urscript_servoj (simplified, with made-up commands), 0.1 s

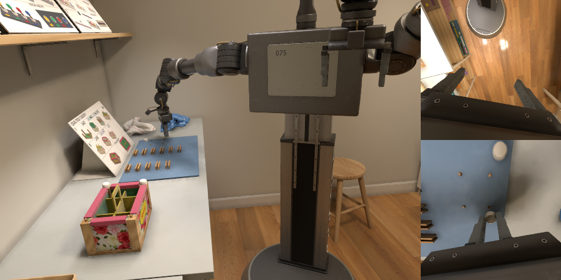R joints 111 109 101 39 64 19 -15, -214 -784 46, 0 0 -100, -74 -68 0, 24. L joints 141 26 -99 129 -69 43 -162, 355 150 440, 0 0 -100, 0 100 0, 110. Torso joints 766. Base. Camera 1133 149 576, -84 -41 -34, -41 91 -8
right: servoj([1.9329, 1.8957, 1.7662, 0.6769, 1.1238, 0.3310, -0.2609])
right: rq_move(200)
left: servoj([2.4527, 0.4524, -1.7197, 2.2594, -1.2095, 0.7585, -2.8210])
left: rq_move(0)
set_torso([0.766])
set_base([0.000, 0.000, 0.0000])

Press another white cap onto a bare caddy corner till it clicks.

right: servoj([1.9484, 1.6765, 1.6725, 1.0746, 1.1262, 0.1871, -0.3949])
right: rq_move(255)
left: servoj([2.4530, 0.4535, -1.7195, 2.2599, -1.2094, 0.7591, -2.8212])
set_base([0.000, 0.000, 0.0003])
